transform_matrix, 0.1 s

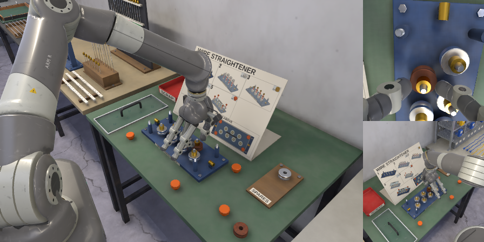R 561 240 66, 0 0 -100, -98 -18 0, 30, tips 0 -28 176, 30 125 157, 0 26 178, -30 123 158. Base. Camera 161 -420 725, 37 71 -60, 88 -48 -4
matrix: 0.177 -0.984 0.000 0.561 -0.984 -0.177 -0.003 0.240 0.003 0.001 -1.000 0.066; gripper: 0.030; thumb: 0.000 -0.028 0.176; index: 0.030 0.125 0.157; middle: 0.000 0.026 0.178; ring: -0.030 0.123 0.158
base: 0.000 0.000 0.000

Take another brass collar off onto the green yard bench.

matrix: 0.178 -0.984 0.000 0.561 -0.984 -0.178 -0.003 0.240 0.003 0.000 -1.000 0.067; gripper: 0.025; thumb: 0.000 -0.024 0.176; index: 0.030 0.124 0.157; middle: 0.000 0.021 0.178; ring: -0.030 0.125 0.157
